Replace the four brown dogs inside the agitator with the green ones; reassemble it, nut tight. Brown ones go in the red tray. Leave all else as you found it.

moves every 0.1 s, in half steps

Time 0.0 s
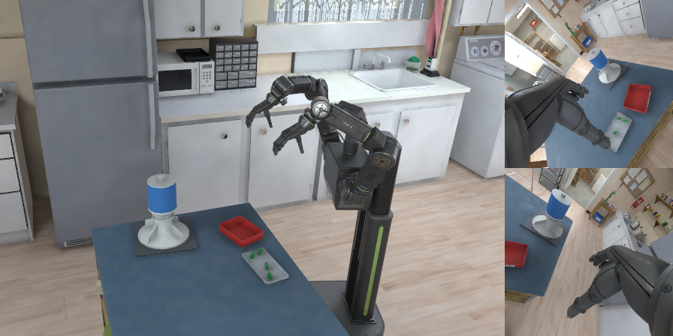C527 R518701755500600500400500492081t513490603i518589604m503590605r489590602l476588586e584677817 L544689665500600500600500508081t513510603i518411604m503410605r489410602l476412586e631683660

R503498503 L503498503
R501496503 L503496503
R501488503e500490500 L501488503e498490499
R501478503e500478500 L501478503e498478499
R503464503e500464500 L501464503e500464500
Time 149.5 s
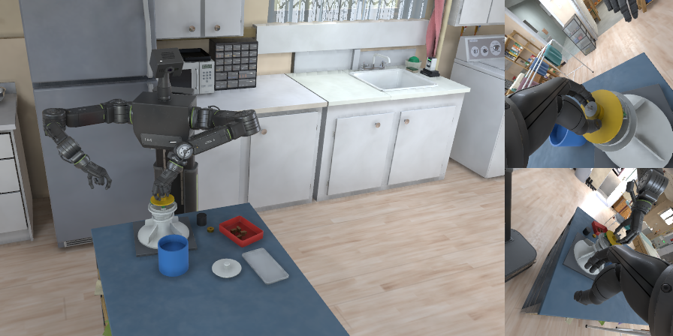C527 R358749691500600500600500506044t513511605i520568605m506568605r492533556l482533550e297703751 L424750679500600500571500570030t513482604i521440605m505441605r492464547l482465543e505688730

L501480504t500505500i500494500m500493500r500501501l500500501e499486504
L501460504t500511500i500489500m500488500l501502502
L503438505t500513500i499487500m500486500r500502505l500502504
L513428506500496500500r500501504l500501503
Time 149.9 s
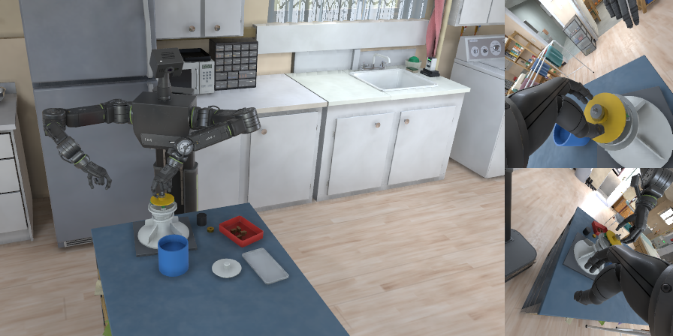C527 R358749691500600500600500506044t513511605i520568605m506568605r492533556l482533550e297703751 L424745680500600500571500570053t512493604i520428606m506427605r492466550l482467546e505686731

L550448516500486500500l500500502
L590480527500476500500r500500502l500500501
L621518536500468500500l500500501e587528576
L632548540500466500500r500500502l500500501e588544581
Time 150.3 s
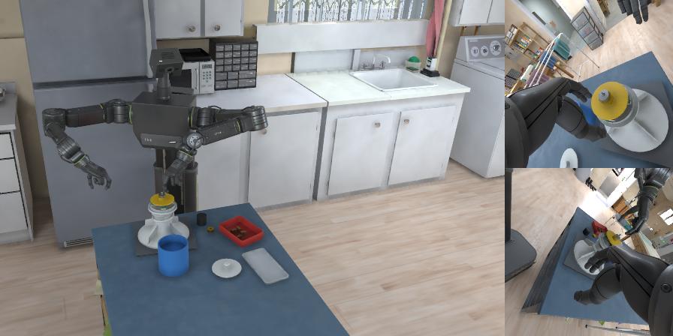C527 R358749691500600500600500506044t513511605i520568605m506568605r492533556l482533550e297703751 L434741682500600500564500576060t512497604i520425605m506425605r492466552l482467547e513686738

L626578540502468501500l501500501e579564576
L612600536502470501500r500500502l501500501e572580571
L599618532503472499500l500500501
L588626528501476498500l500500502
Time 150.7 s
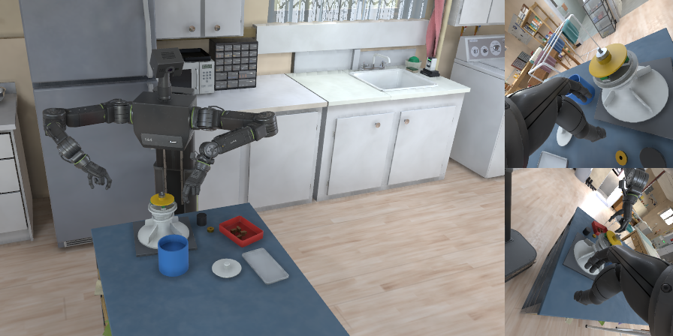C527 R358749691500600500600500506044t513511605i520568605m506568605r492533556l482533550e297703751 L454756688499600500550500587060t512497604i520425605m506424605r492466555l482467549e525696750

L579634527501478498500r500500501
Re501500498 L572638525501480498500e524568537
L565640525500482500500
L560638521500484500500
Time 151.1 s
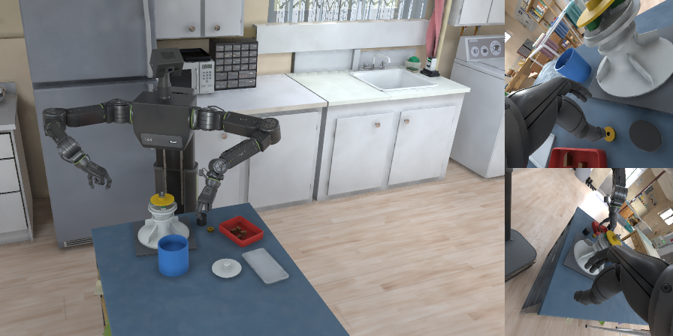C527 R358749691500600500600500506044t513511605i520568605m506568605r492533556l482533550e297703751 L463775691500600501541500591060t512497604i520425605m506424605r492466555l482467550e530707756

L549620518498488499500
L537594516499490497500
L522560511
hold
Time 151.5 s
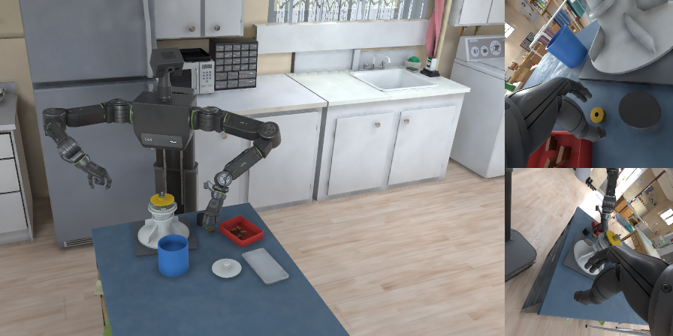C527 R358749691500600500600500506044t513511605i520568605m506568605r492533556l482533550e297703750 L470792693500600500535500594060t512497604i520425605m506424605r492466555l482467550e530712757

L503510505500498500500
hold
hold
L499498502
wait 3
L498498499
hold
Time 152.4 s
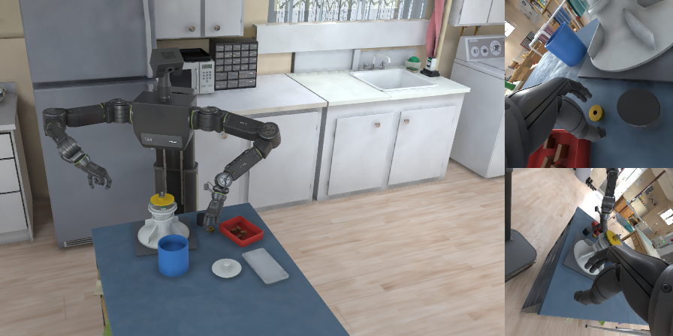C527 R358749691500600500600500506044t513511605i520568605m506568605r492533556l482533550e297703751 L471792693500600500535500594060t512497604i520425605m506424605r492466555l482467550e530713757

hold
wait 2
L501508504t500494500i500505500m500506500
L501516504t500488500i500511500m500511500
L501522504t500487500i500512500m500512500
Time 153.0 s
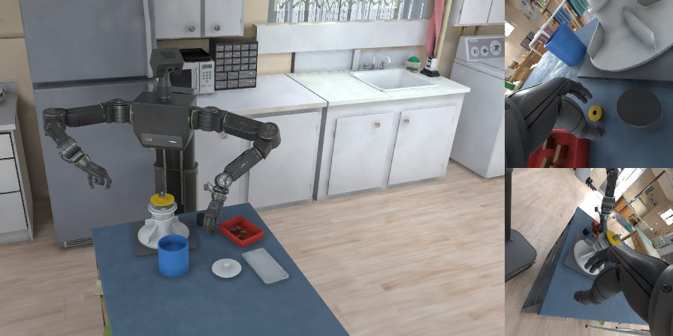C527 R358749691500600500600500506044t513511605i520568605m506568605r492533556l482533550e297703750 L470793693500600500535500594054t513494604i520427605m505427605r492466555l482467550e530713757

L501520503t500489500i500512500m500512500
Lt500490500i500511500m500512500
Lt500492500i500505500m500505500
L499502502t500497500i500505500m500505500
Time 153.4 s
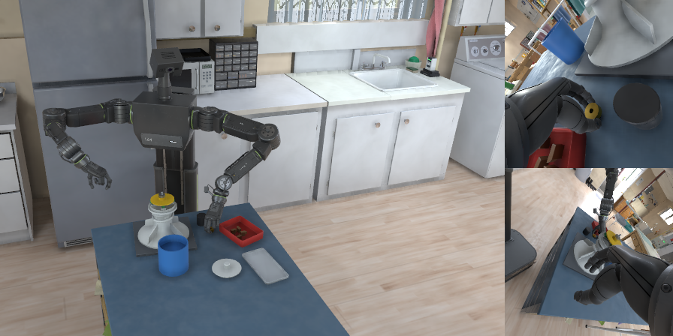C527 R358749691500600500600500506044t513511605i520568605m506568605r492533556l482533550e297703750 L471796693500600500535500594026t513480605i520442606m506442606r492466555l482467550e529714756

L499498502t500498499i500503499m500502499
L499484502t501491497i499506498m500506497r500500498l500500498
L497462501t502483495i499508497m499508496l501500498
L488424498500498500500t502482495r500500497
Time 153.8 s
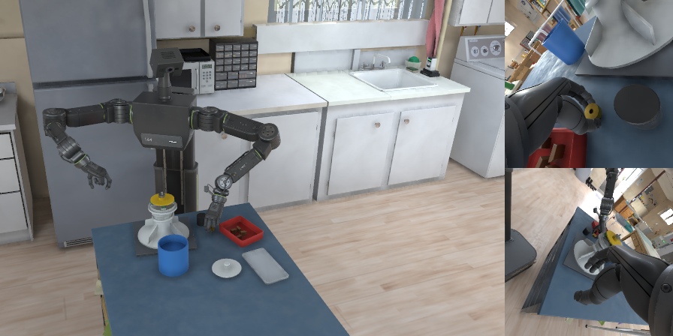C527 R358749691500600500600500506044t513511605i520568605m506568605r492533556l482533550e297703750 L471794693500600500535500594024t513480604i520444605m505444605r492466554l482467549e530713757

L477392495500496500500i499508498m499508497l501500498
L455366490498492499500m500508498r500500498
Re503500499 L437356486499488497500t501484496r500500498l500500498e487460469
L418356482499484497500r500500498l500500498e472452443
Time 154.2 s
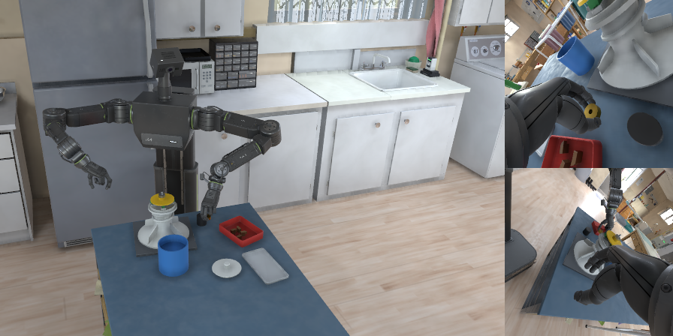C527 R358749691500600500600500506044t513511605i520568605m506568605r492533556l482533550e297703750 L466777691500600500531500595022t513479604i520445605m505444605r492466552l483467547e530709758

L406360478501480498500e454440420
L393370474501478498500t500484495r500500498l500500498
L383376471500476500500
L373386470500474500500
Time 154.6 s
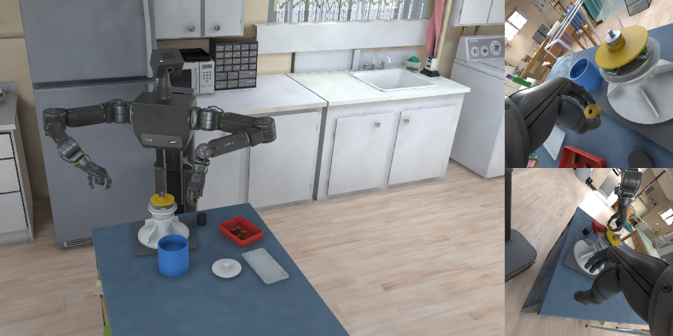C527 R358749691500600500600500506044t513511605i520568605m506568605r492533556l482533550e297703750 L451757687501600500521500598022t513479604i520445605m505444605r492466549l482467544e522700745

L367396470499472502500r500499498l500499499e382408397
L369410471499472502500e367390411
L376426473499474502500e364382433
L406456478499480502500e388410456
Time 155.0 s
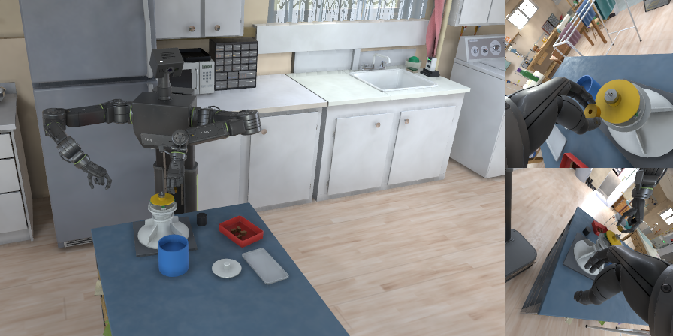C527 R358749691500600500600500506044t513511605i520568605m506568605r492533556l482533550e297703751 L431743682500600501507499600022t513479604i520445605m505443605r492465548l482466543e504686730

L439484487
L470500495m500509496r499499499l500499499
hold
hold
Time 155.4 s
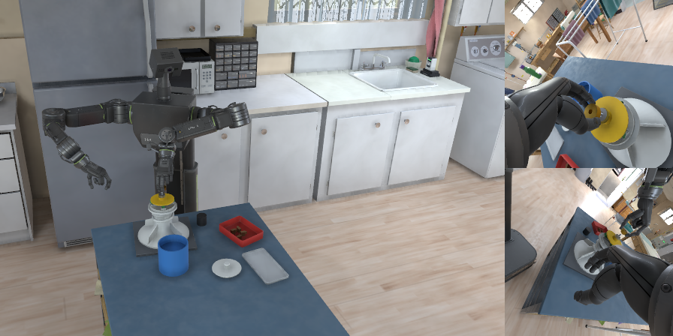C527 R358749691500600500600500506044t513511605i520568605m506568605r492533556l482533550e297703751 L423741680500600500501500600022t513479604i520445605m505444605r491465547l482465543e495679727

hold
hold
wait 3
L503500503
hold
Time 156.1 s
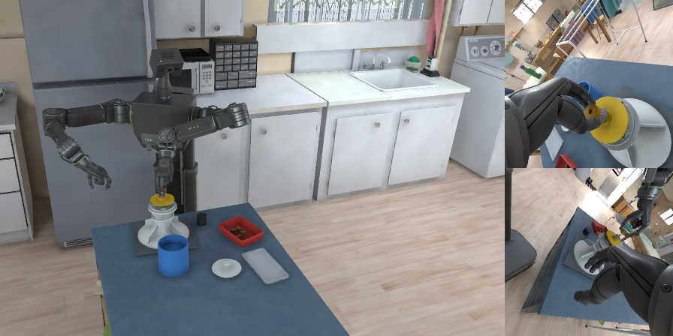C527 R358749691500600500600500506044t513511605i520568605m506568605r492533556l482533550e297703751 L423741680500600500501500600022t513479604i520445605m505444605r491464547l482465543e495679727

hold
L501498503
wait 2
L500500500496498499500
L498504499
L498506499494500498500
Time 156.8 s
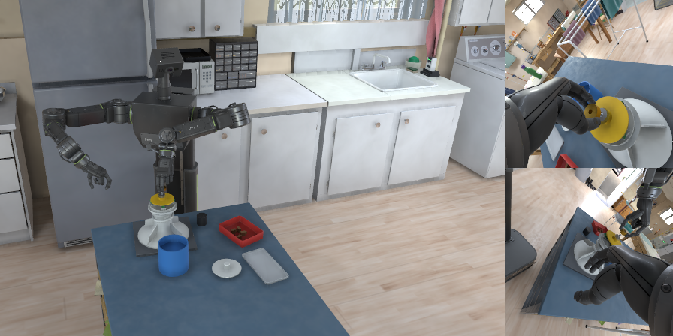C527 R358749691500600500600500506044t513511605i520568605m506568605r492533556l482533550e297703751 L423741680500600499501501600022t513479604i520445605m505444605r491464547l482465543e495679727

L497508501
L499510502498500499500
L501510503
hold
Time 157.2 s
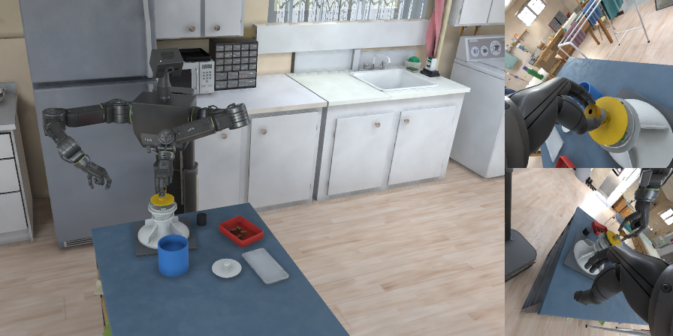C527 R358749691500600500600500506044t513511605i520568605m506568605r492533556l482533550e297703751 L423743680501600498501502600022t513479604i520445605m505444605r491464547l482465543e494680726

hold
hold
hold
L501504503
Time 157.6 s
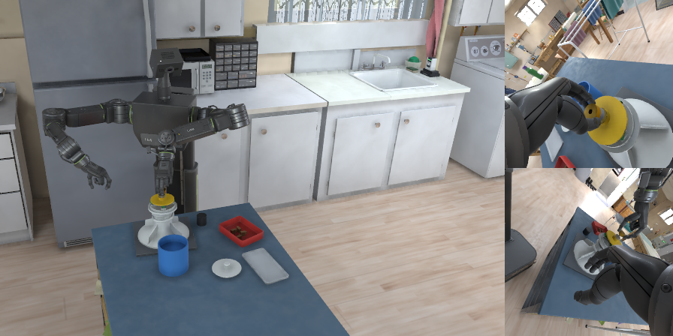C527 R358749691500600500600500506044t513511605i520568605m506568605r492533556l482533550e297703751 L423743680501600498501502600022t513479604i520445605m505444605r491464547l482465543e494680726

L501506503500504500500
L501506503500524500500
L501504503500550500500
L503502503500584500500e555524524
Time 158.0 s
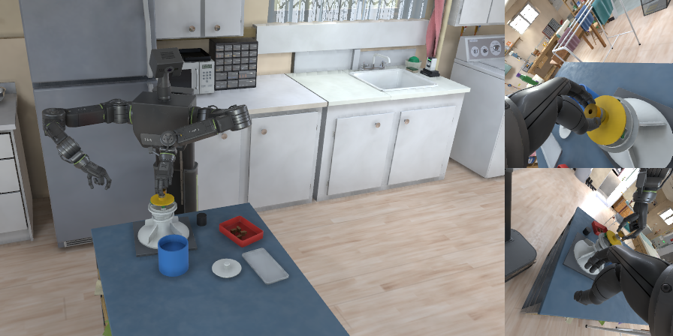C527 R358749691500600500600500506044t513511605i520568605m506568605r492533556l482533550e297703751 L423744680501600498515502599022t513479604i520445605m505444605r491464547l482465543e496681726

L503502503500612500500
L504502501500632500500t499484496r500499500
L504500501499640502500
L504500499499630504500
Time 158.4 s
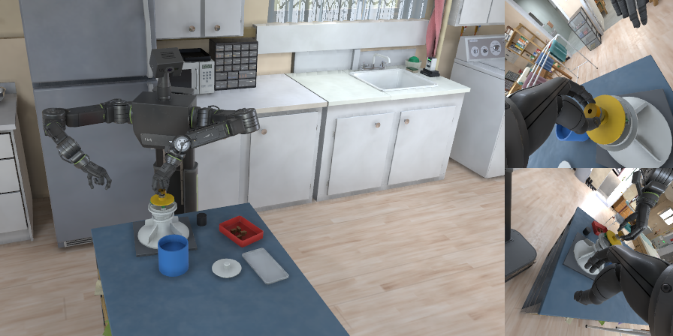C527 R358749691500600500600500506044t513511605i520568605m506568605r492533556l482533550e297703751 L423744680501600500572499569022t513478604i520444605m505443605r491464547l482465542e505686730

L503500499498612506500
L503500499498578506500
hold
L502500501499520504500
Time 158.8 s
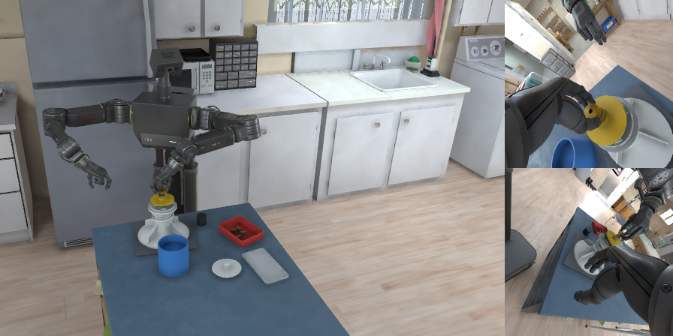C527 R358749691500600500600500506044t513511605i520568605m506568605r492533556l482533550e297703751 L423744680499600499594502535022t513479604i520445605m505444605r491464547l482465542e507693730

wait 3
Lt498488497i499506499m500507498
Lt499496499i500502499m500502499
L500498500t500501500i500499500m500499500
Lt500501500i500499500m500499500
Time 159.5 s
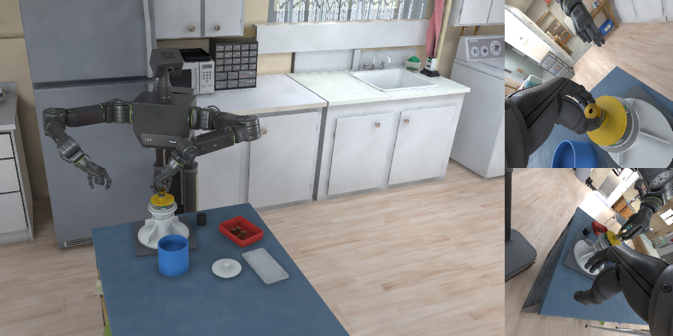C527 R358749691500600500600500506044t513511605i520568605m506568605r492533556l482533550e297703751 L423744680498600499594503533025t514480604i520443605m505442605r491464547l482465542e507694730

Lt500502500i500498500m500498500
L503500503t500502500i500498500m500498500
L512500508501500496500t499505500i500494500m500494500r500501501l500500501e504492506
L520498515504498495500t499506500i500493500m500494500r500500503
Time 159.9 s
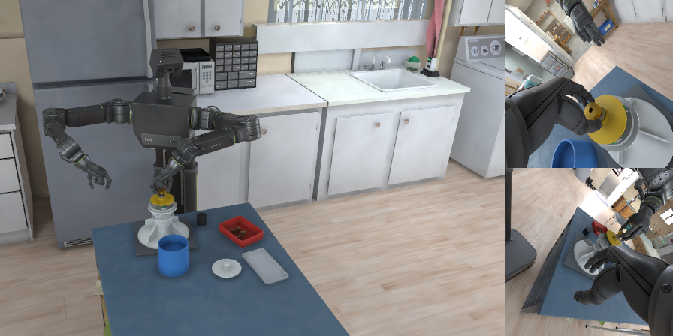C527 R358749691500600500600500506044t513511605i520568605m506568605r492533556l482533550e297703751 L423744680498600499594502533030t514483604i520440605m505440605r491464547l482465543e507694730

L519498527503492497500t499504500r500501504l500501503
L511498539503486499500r500503504l501502505
L508500547501480498500i499500500m500501500r500502505
L513500550501476498500l500500503
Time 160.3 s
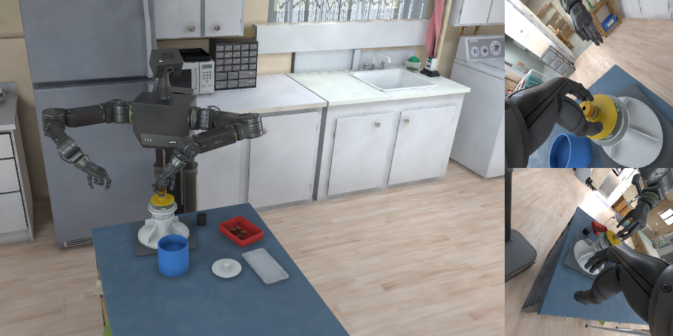C527 R358749691500600500600500506044t513511605i520568605m506568605r492533556l482533550e297703751 L425744685500600500592500540043t513487604i520435605m505428606r492467553l482467548e510692732

L526500542500474500500m500507499r500499503l500500501
L537500529500474500500m500510499r500500502l500500501
L541500505500474500500m499512498l500500501
L541500484500474500500m498513498
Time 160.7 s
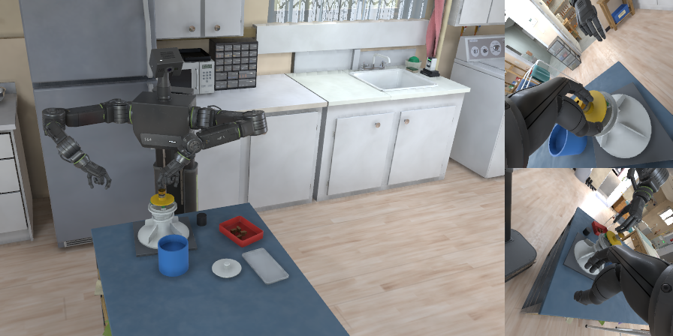C527 R358749692500600500600500506044t513511605i520568605m506568605r492533556l482533550e297703751 L430744689500600500586500551040t513487604i520435605m508434605r492466555l482467549e514691737

L538502468500474500500m498509498
L531502462500472500500m498504500l501500501e499496502
L519502460502472501500m498500501e491490495
L506502460501472498500m499498501
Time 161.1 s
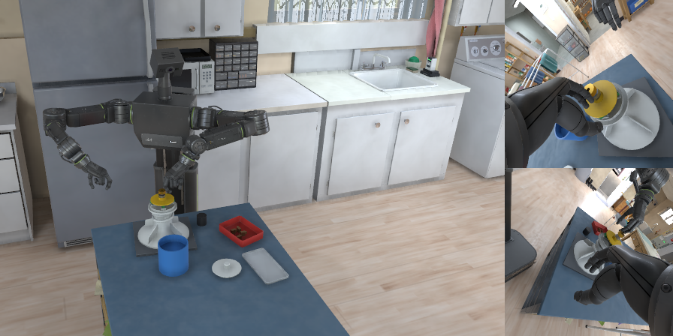C527 R358749691500600500600500506044t513511605i520568605m506568605r492533556l482533550e298703750 L434744684499600500578500562035t513487604i520438605m505441604r492466556l482467550e515691738

L486500466501474498500i500496500m500495501
L469500478501474498500i500495501m501494501
L457500497500474500500i501496500
L451500516498474499500i501495501
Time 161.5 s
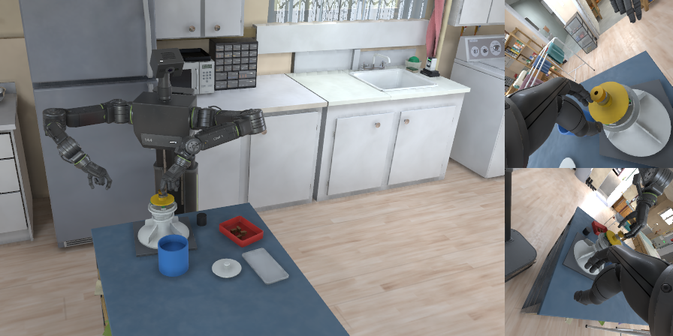C527 R358749691500600500600500506044t513511605i520568605m506568605r492533556l482533550e297703750 L431745680500600501569499573039t513487604i519436605m505435605r492466556l482467550e511688735

L448498530498474499500i502495500
L447498540498476499500
L455498549500476500500
L466498552499476502500i502506500
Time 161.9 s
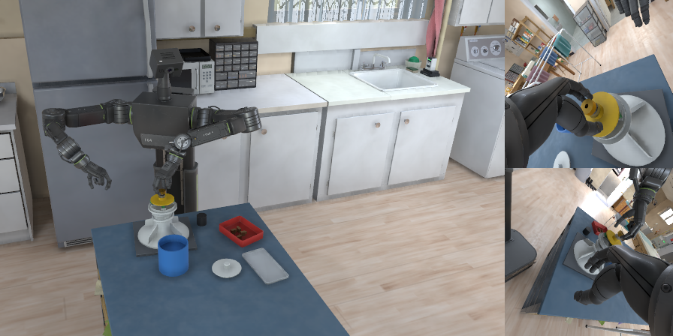C527 R358749691500600500600500506044t513511605i520568605m506568605r492533556l482533550e297703751 L424745684501600500558500581045t513487604i521431605m505427606r492466556l482467550e506685732

L487498553499474502500i500505500m501507499e488484498
L508498547500474500500i499503500m501510498
L525500533500474500500m500512498
L539500517500474500500m498514498
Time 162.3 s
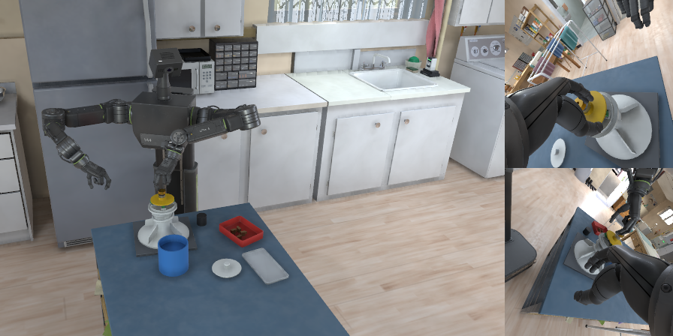C527 R357749691500600500600500506044t513511605i520568605m506568605r492533556l482533550e297703751 L423744691500600500548500588041t513487604i520434605m508432605r492466556l482467550e506683733

L546500500500474500500m497511498
L550502489500472500500
L545502479502474501500
L534502473502474501500m499499501
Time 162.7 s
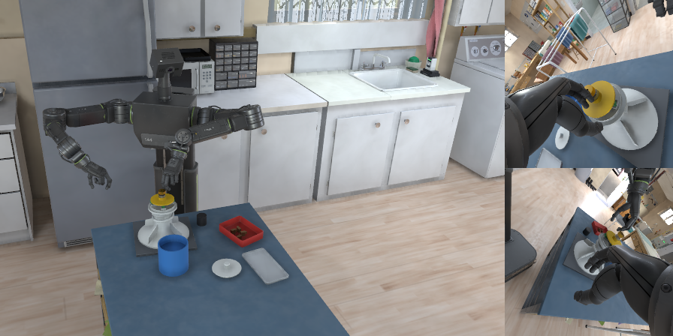C527 R358749691500600500600500506044t513511605i520568605m506568605r492533556l482533550e297703750 L430744690500600500535500594035t513487604i520437605m505441603r492466556l482467550e509684735

L515502465500474500500m500496501
L497502463501474498500m500494501
L476502469501472498500i500495500m500495501
L460500481500474500500i500495500e441480462
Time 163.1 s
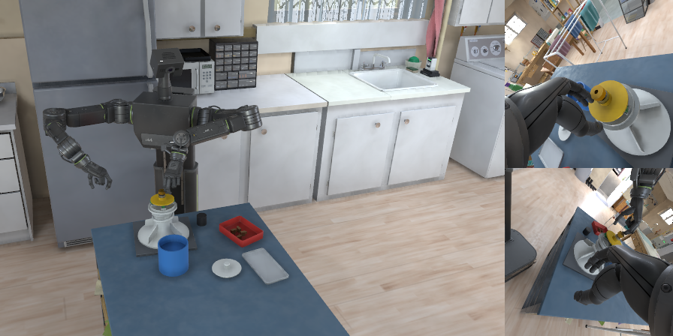C527 R358749691500600500600500506044t513511605i520568605m506568605r492533556l482533550e297703750 L430745684500600501522500598038t513487604i519437605m505435605r492466556l482467550e506684733

L447500494500474500500
L440498504498476499500i502495501
L436498515500476500500i502499500
L440498525500476500500i502503500
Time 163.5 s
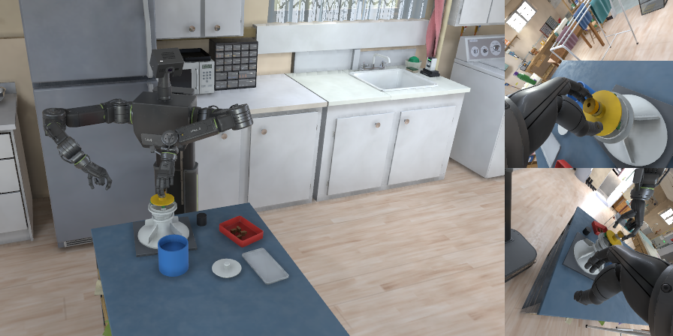C527 R358749691500600500600500506044t513511605i520568605m506568605r492533556l482533550e297703751 L422745683500600500509500600045t513487604i520430605m504430606r492466556l482467550e497680727

L453498535500476500500i501505500m501502500e437472480
L471498543500476500500m502508499e444460492
L494498544500474500500i500503500m501512499e458448507
L516500541500474500500m500514498e474452515
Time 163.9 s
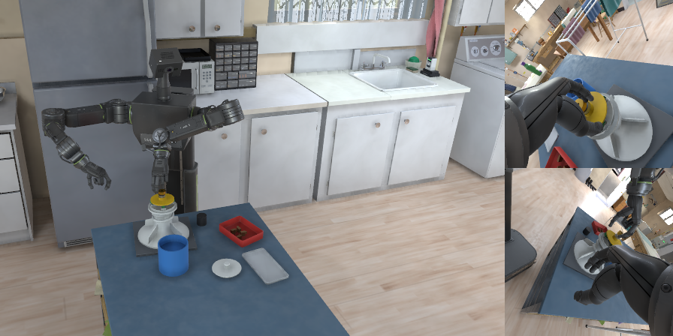C527 R357749691500600500600500506044t513511605i520568605m506568605r492533556l482533550e297703751 L417745689500600500496500600043t513487604i520434605m508429606r492466556l482467550e488675725

L535500530500472500500m498514498e491466516
L546500519500472500500m498509498e503478516
L552500508500472500500m498504499e505480516
L548502501500474500500m498500500e501476517
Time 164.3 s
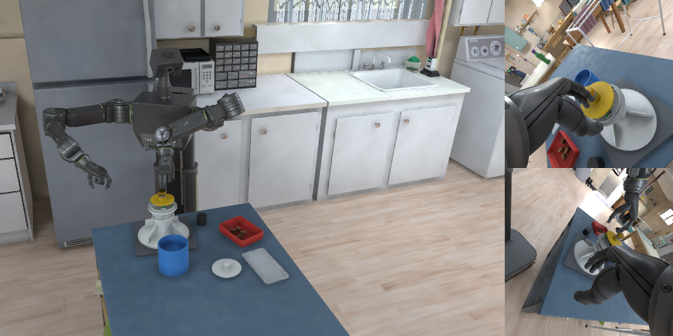C527 R358749691500600500600500506044t513511605i520568605m506568605r492533556l482533550e297703751 L423744692500600500484500599036t513487604i520436605m506441604r492466556l482467550e488670728

L538502487501474498500m499498501e494480511
L528502473503474499500i499496500m500495501e487490500
L507500464502474501500i499495500m501494501
L487500462500474500500i500495501
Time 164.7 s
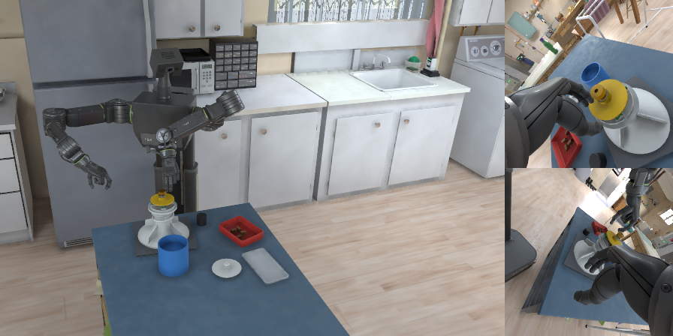C527 R358749691500600500600500506044t513511605i520568605m506568605r492533556l482533550e297703750 L427745688500600500469500595038t513487604i519438605m505436605r492466556l482467550e487668729

L467500464500474500500i501494501e433494479
L453500470500474500500i502494501e415484483
L443500475500476500500i502497500e410484486
L440498485500478500500e408482492
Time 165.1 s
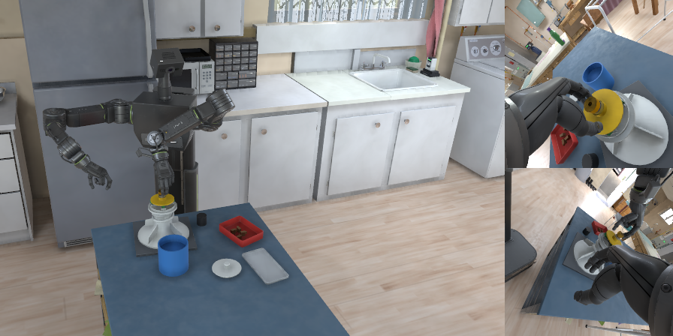C527 R358749691500600500600500506044t513511605i520568605m506568605r492533556l482533550e297703750 L422745683500600501456499590044t513487604i520429606m505431605r492466556l482467550e477666727

L443498501498482499500i501504500m500501500e416480498
L452498520i500504500e432480503
L469498536m500509499e460482508
L489498547500496500500m500512499e482484511
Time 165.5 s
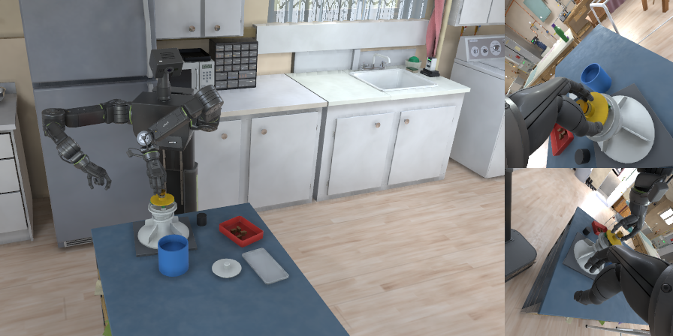C527 R358749691500600500600500506044t513511605i520568605m506568605r492533556l482533550e297703751 L415745683500600500451500587045t513487604i520434606m507425606r492466556l482467550e466663727

L510500547500486500500m498515498e487478515
L526498542500472500500m497514498e479474519
L535500534500458500500m497509498e476478515
L534500526502454501500m498502500e478486510
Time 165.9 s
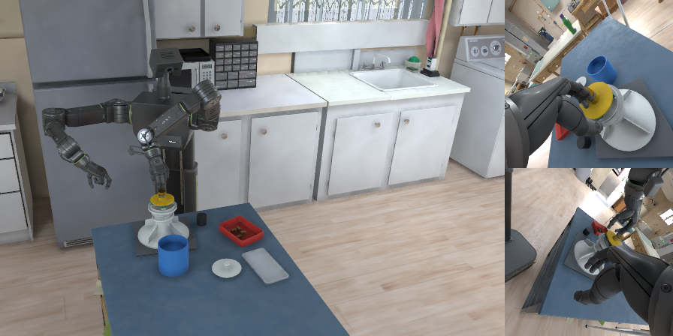C527 R358749692500600500600500506044t513511605i520568605m506568605r492533556l482533550e297703751 L417745690500600499440500580036t513487604i520436605m505441604r492466556l482467550e464659730

L521492519502464501500m499497501
L513480512m500494501
L512474489500490500500m501494501
L519474462
